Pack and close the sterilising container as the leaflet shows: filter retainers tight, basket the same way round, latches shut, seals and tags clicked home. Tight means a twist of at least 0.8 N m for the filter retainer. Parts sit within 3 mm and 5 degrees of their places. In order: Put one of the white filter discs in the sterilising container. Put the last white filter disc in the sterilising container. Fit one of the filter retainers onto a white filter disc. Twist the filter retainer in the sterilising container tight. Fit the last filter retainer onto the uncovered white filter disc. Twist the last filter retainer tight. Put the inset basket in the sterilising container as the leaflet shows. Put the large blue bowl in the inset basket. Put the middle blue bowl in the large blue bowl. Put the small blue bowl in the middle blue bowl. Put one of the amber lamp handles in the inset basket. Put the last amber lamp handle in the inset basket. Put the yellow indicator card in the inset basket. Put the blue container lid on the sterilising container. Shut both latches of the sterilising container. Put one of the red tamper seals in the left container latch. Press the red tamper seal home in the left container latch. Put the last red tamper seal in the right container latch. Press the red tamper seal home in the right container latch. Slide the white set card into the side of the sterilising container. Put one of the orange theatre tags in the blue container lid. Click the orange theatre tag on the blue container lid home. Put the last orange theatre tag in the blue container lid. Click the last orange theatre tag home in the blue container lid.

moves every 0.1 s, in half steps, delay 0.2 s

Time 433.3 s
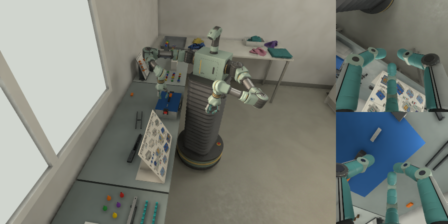C538 R490742604500600501400500498028t500457646i510506646m490506646e463666668 L586728539492599511585513449025t500520647i518490647m482490647e661686520

hold
hold
hold
hold
hold
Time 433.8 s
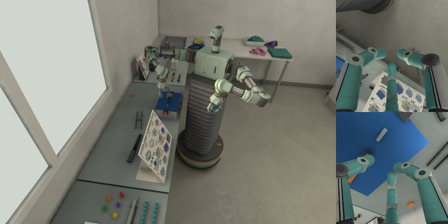C538 R493741606499600500400499498028t500457646i510506646m490506646e464666668 L589727541491599511585514449025t500520647i518490647m482490647e661686521

hold
hold
hold
hold
R486504512500516500500
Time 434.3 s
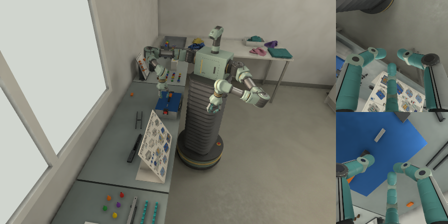C538 R493741606500600500400500498028t500457646i510506646m490506646e464666668 L589727540491599511585514449025t500520647i518490647m482490647e661686521

R471510530500536500500 L501498501
R446518556500566500500
R425526578500592500500
R408534592500612500500
R397538598500622500500
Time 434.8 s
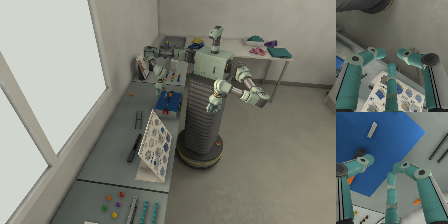C538 R488743610500600500401500517028t500457646i510506646m490506646e464668674 L589727540491599511585514449025t500520647i518490647m482490647e661686521

R393540602500626500500
R393540602500628500500
R393538602500628503500
R394538603501628501500
R394538603501628501500
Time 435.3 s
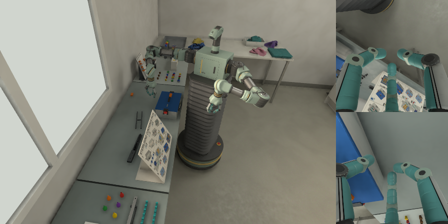C538 R466752630501600500452501588028t500457646i510506646m490506646e468675699 L589727540491599511585514449025t500520647i518490647m482490647e661686521

R394538603500628500500
R394538601500628503500
R394538601500628503500
R394538601501626501500
R398538599501624501500
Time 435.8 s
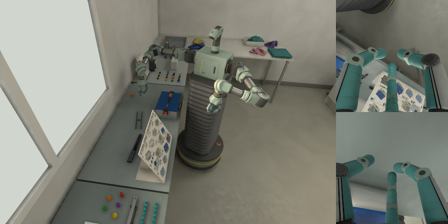C538 R442761653501600500545500589028t500457646i510506646m490506646e473677711 L589727540491599511585513449025t500520647i518490647m482490647e661686521

R409532588501612501500
R422526575500594503500
R443518556500570503500e485506472
R462512539500548503500
R481504520501526501500
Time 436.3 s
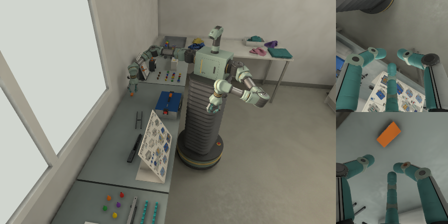C538 R420769673501600500598499521028t500457646i510506646m490506646e472679710 L588727540491599511585513449025t500520647i518490647m482490647e661686521

R493500510501512501500
hold
hold
hold
R503496500
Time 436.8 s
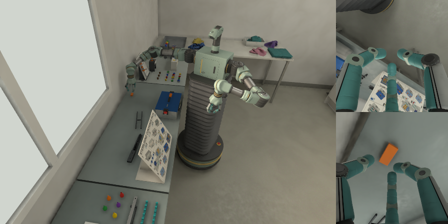C538 R415771678500600500600500499028t500457646i510506646m490506646e471680707 L589727540491599511585513449025t500520647i518490647m482490647e661686521

hold
R504494499
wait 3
R507516501499502499500
R509536503
R510548504500504500500
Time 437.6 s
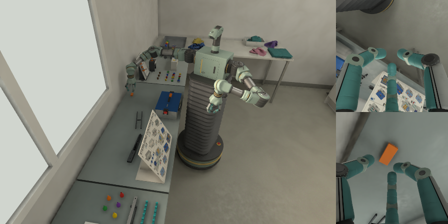C538 R415771678500600500600500499028t500457646i510506646m490506646e471680707 L589727540491599511585513449025t500520647i518490647m482490647e661686521

R506546503
R504540501
R504532501
R504520501
hold
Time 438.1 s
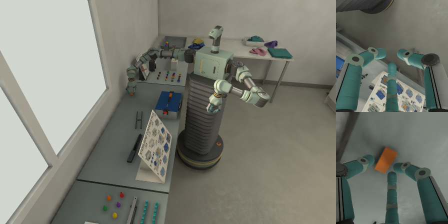C538 R416780678500600500600500497028t500457646i510506646m490506646e470683703 L588727540491599511585513449025t500520647i518490647m482490647e661686521

hold
Ri501500501m500500501
Ri502500501
Rt500508500
Rt500506501i503501501
Rt500506501
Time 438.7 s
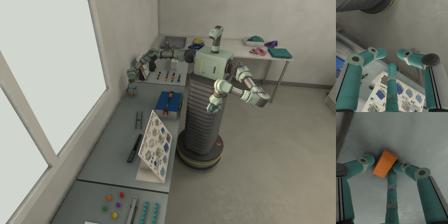C538 R416783678500600500600500497027t500457646i510506646m490506647e470684702 L589727540491599511585513449025t500520647i518490647m482490647e661686521

Rt500506501i502501502m499501501
Rt500506501m498501501
Rt500506501i500501501
Rt500506501m499500500
Rt500510498i499500499m501499499
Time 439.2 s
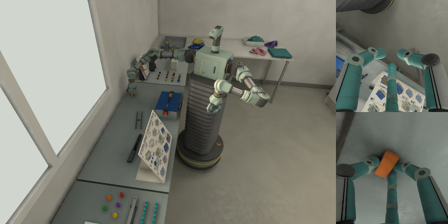C538 R416783678500600500600500497022t500467648i511506647m490506647e470684702 L589727540491599511585513449025t500520647i518490647m482490647e661686521

Rt500513496i499499498m501499499
Rt500514495i500498498
Rt500514495i500496498m502496498
Rt500514495i500493498m502494498
Rt500514495i498491498
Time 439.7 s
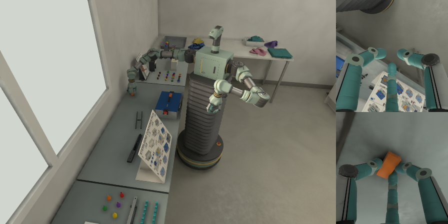C538 R416783678500600500600500497020t500473647i511509647m490508647e470684702 L588727540491599511585513449025t500520647i518490647m482490647e661686521

Rm501494498
R504496501i499491499
R504482501
R504464501
R503440500
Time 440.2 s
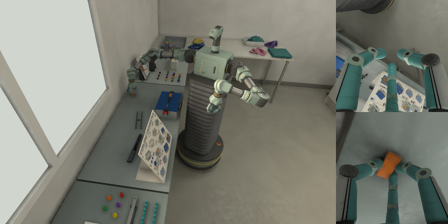C538 R416783678500600500600500497020t500473647i511508647m490509647e470684702 L589727540491599511585513449025t500520647i518490647m482490647e661686521

R503426500
R503424500
R503436500
R503460500
R503480500
